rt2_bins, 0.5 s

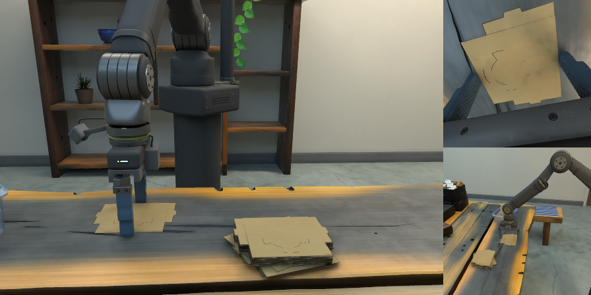R 538 396 12, 0 0 -100, -71 -71 0, 110. Camera 829 850 268, -72 -64 -26, -66 75 1

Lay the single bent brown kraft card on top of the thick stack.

0 128 128 128 128 128 128 14
